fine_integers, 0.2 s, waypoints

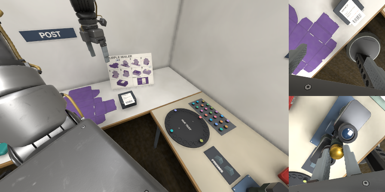R 366 -382 1075, 0 0 -100, -94 -35 0, 25. L 371 528 1269, 0 0 -100, 0 -100 0, 110. Base. Head 37 44. Camera 115 49 1465, 58 44 -69, 60 -80 0
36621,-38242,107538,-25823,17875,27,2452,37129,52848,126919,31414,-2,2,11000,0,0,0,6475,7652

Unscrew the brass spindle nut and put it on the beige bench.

36577,-38219,107514,-27715,14751,36,0,37163,52895,126877,31412,0,2,11000,-1,0,0,6475,7652
